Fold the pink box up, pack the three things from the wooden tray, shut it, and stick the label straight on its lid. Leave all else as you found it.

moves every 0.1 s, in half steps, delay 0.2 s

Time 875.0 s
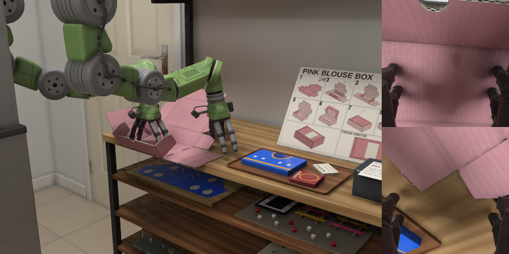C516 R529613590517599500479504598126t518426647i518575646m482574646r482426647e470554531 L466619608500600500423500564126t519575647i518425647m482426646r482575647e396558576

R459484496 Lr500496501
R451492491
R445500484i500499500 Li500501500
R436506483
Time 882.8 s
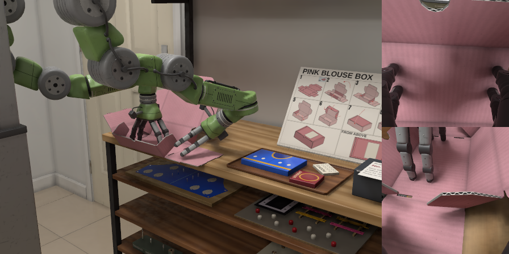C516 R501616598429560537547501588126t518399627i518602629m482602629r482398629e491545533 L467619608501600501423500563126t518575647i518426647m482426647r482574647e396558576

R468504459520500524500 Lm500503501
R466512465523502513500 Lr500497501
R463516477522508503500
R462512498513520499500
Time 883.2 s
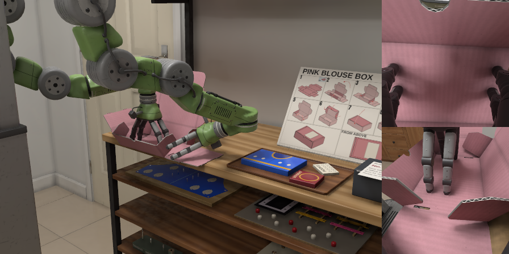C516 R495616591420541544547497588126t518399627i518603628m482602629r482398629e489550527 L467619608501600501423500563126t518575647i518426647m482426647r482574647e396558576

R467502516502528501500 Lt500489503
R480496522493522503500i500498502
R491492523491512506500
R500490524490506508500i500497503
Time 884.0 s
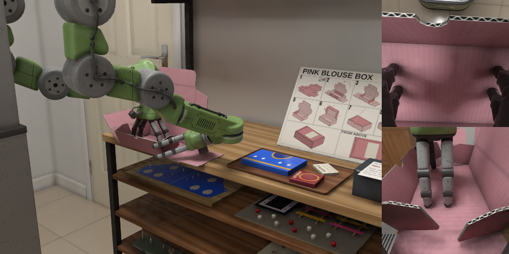C516 R489615595430537561565500576126t518398627i518606625m482602629r482398629e478553521 L467619608501600501423500563126t519575646i518426647m482426647r482574646e396558576

hold
Rt500501500 Lm500502500r500496502
Ri500499501m500493504r500506504
Ri500501500m500487508r500512508
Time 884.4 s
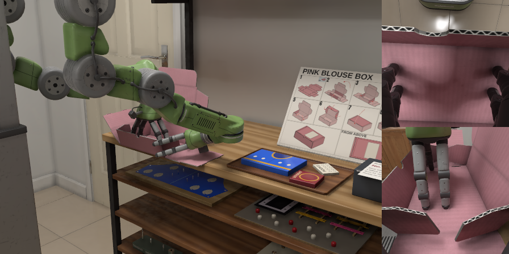C516 R490615595430536562566500575126t519399627i518600630m482602629r482398629e478553521 L467619608501600501423500563126t519575646i518426647m482426647r482574646e396558576

Rt500499500m500487508r500512507 Lt499489504i500510503
Ri500500501m500488508r500511507
Ri500498502m500489508r500509506
R497500505i500497502m500499500r500512507
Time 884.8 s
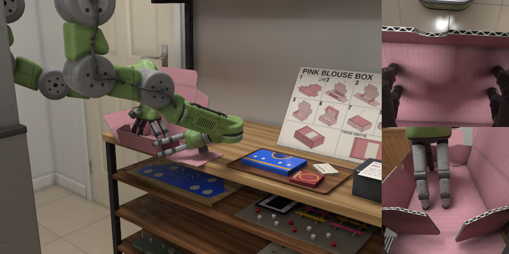C516 R489615595430537561566500575126t518399627i518604627m482590636r482410636e478553521 L467619608501600501423500563126t518574646i518426647m482426647r482574647e396558576

Rt500505504i500490508m500490504r500508504
Rr500509503
Ri500492506m500490505r500508503 Lt500489504r500496501
Rm500491505r500508504
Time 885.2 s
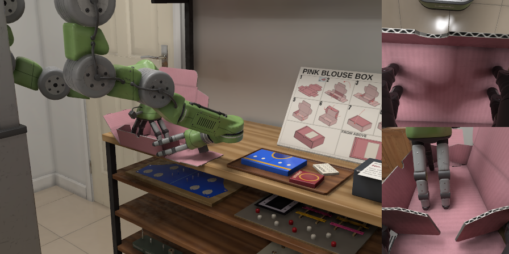C516 R490615595430537561566500575126t518401629i518602629m482588637r482414639e478553521 L467619608501600501423500563126t518575647i518426647m482426647r482574647e396558576

Rt500502501i500493505m500490505r500508504
Rt500503502i500492506m500489506r500510505
Ri500492506m500487506r500511505
Rt500503502i500491507m500486507r500513506 Li500509503
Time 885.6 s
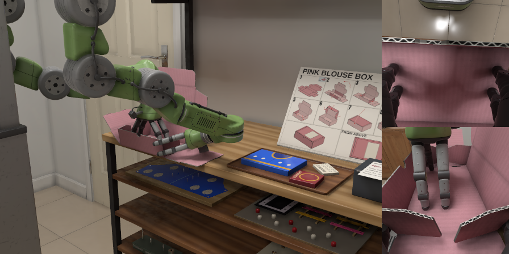C516 R490615595430537561566500575126t518404631i518599631m482587638r482415639e478553521 L467619608501600501423500563126t518574647i518426647m482426647r482574646e396558576

Rt500503502i500491507m500485507r500514506
Rt500503502i500490507m500484507r500515507 Lt500490503
Rt500503502i500490506m500483507r500516507
Rt500503502i500490506m500482507r500517507
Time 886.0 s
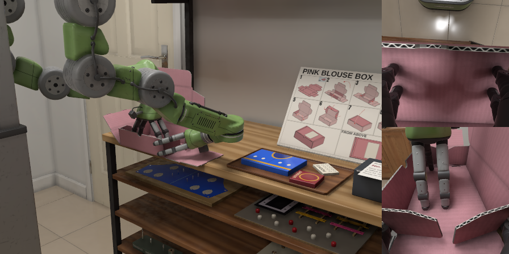C516 R490615595430537561566500575126t518408633i518594635m482584640r482417640e478552521 L467619608500600501423500563126t518574647i518426647m482426647r482574646e396558576

Rt500503501i500491505m500481507r500518506 Lm500501500
Rt500503502i500490506m500480508r500519507
Rt500503502i500489506m500479508r500520507 Lt499490503
Rt500503502i500488507m500478508r500522508
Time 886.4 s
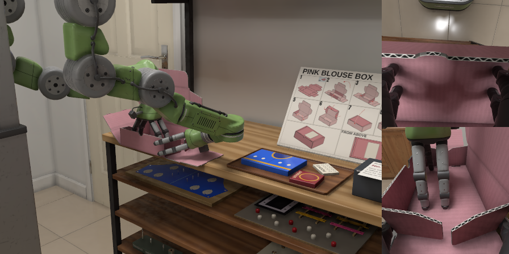C516 R490615595430537561566500575126t518412636i518589638m482582640r482419641e478552521 L467619608501600501423500563126t519575647i518426647m482426646r482574646e396558576

R499500502500500500500t500503501i500487507m500476508r500523508 L499500502500500500500
Rt500503501i500485507m500475508r500525508 Lr500496502
Rt500504501i500485507m500474508r500527508 Lm500501501r500497502
Rt500504502i500485507m500473508r500530509 Lt500497502i500504502r500501500
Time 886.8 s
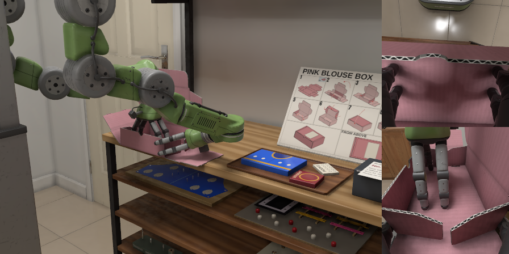C516 R490615595431537562567501574126t518415638i518586640m482581641r482418641e478553521 L467619609500600500422500563123t518569648i518430648m482426646r482572647e397558576

Rt500504502i500485507m500471508r500533509 Lt500498501i500503501m500499500r500502499
Rt500504502i500483507m500470508r500534509 L496508499t500499500i500502501r500503499
R491502503498496499500t500505502i500482507m500468508r500536509 L489522498t500500499i500500501r500502499
R488504504498494496500t500506503i500481508m500466508r500537509e497504505 L485536497t500501499i500499500
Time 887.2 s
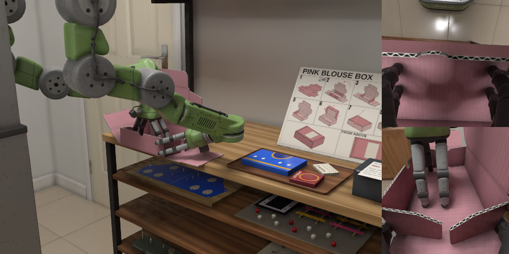C516 R490615595431536562567500574126t518417638i518584640m482580642r482418641e478552521 L467619609500600501423500563122t518569649i518431649m482426647r482573647e396558576

Rt500506503i500480508m500464508r500539509e497508505 L486540495499502502500t500502500e492516497
R489506505r500538509 L485540497t500502500i500498499
Rr500537509 L485540497t500503500i500497499
Li500497499
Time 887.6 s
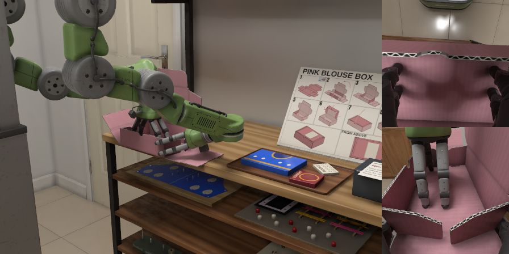C516 R490615595431537562566499575126t518418639i518584640m482580641r482419641e477553520 L467619608501600501423501564125t518571648i518430648m482426647r482575646e396558576

Li500497498r500499500
Li500496498
L486530495t501500499m500501500
L484492499500498500500
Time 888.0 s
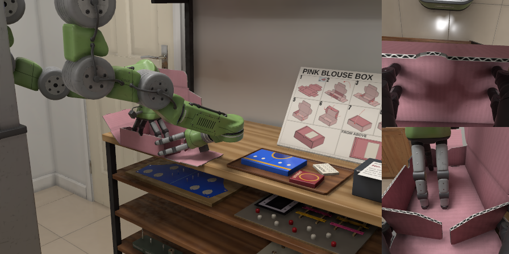C516 R490615595431537562566499575126t518418639i518583640m482580641r482419641e477553521 L467619608501600501423500564126t518574647i518428647m482425646r482574646e396558576

L483448500501498498500i500498500r500499501
Ri500482508 L489404502503498495500m500502501
Rr500539510 L494392508505498493500i500501500
L497416539507502493500i500502501m500500501
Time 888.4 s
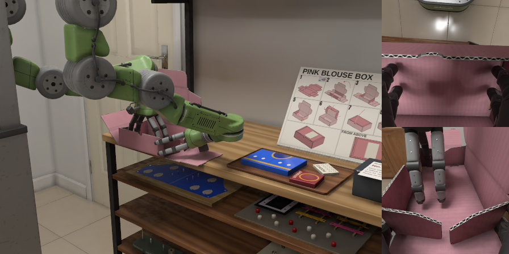C516 R489615596430537560565500576126t518417638i518583641m482579642r482418640e477553521 L464610609502600502422500563126t519574646i518424646m482426646r482574647e394555575

L502448574513506492500m500499500
L513470587518512488500
L524482582518514488500t499500500
L536490571514514490500
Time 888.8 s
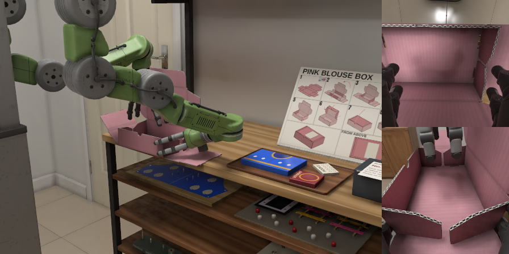C516 R489615596430537560565500576126t518417638i518583641m482579642r482418640e477553521 L466597621509599509425500566126t519574646i518426647m482426647r482574647e395552578

L542494563509512494500
Rr500539509 L527494552504508501500r500502499
Rm500463509r500540509 L500492539500502507500r500503499
Rm500466508r500533507 L459488518497492512500m500503501
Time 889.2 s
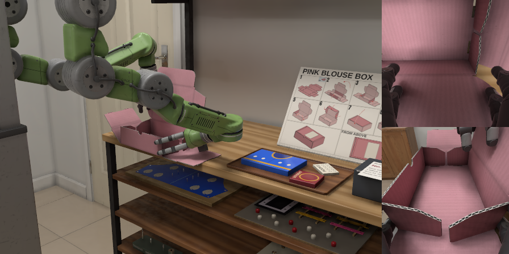C516 R490615597431537562567500575126t518419639i518583641m482578642r482424643e477553521 L473596634513598514430499572126t518574646i518426647m482423646r482572647e401552584

Rt500526510i500464505m500470502r500529502 L421488499491484516500
Rt500524510i500468505m500477499r500524499 L404488495489484517500
Rt500495501i500512497m500526496r500475496 L433494498490490510500r500499500
Rt500484497i500531493m500542496r500456493
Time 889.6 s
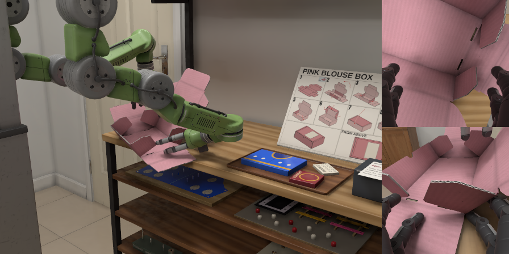C516 R489615596430538560565500576089t518442649i518547651m482531650r482464651e477553521 L460594636502599510425495566126t518574646i518426647m482426647r482575647e398549585

Ri500528494m500538496r500454491
Ri500509497r500483496
Rr500499500
Rr500505502
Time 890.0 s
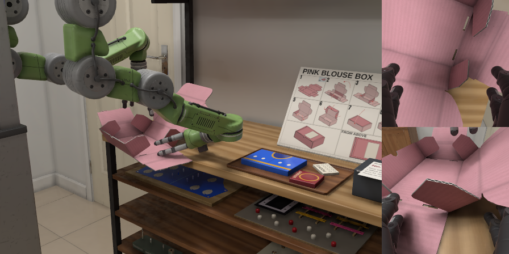C516 R489616596430538560565500576126t518426646i518575646m482572647r482421644e477553521 L457594637500600508424495565126t518574646i518426647m482426647r482574647e397548585

Rm500501500
R498498499 L484494499499498502500
R499496497i500500501 L466490501495494504500
R499496497502502501500e498508496 L439490507489492505500
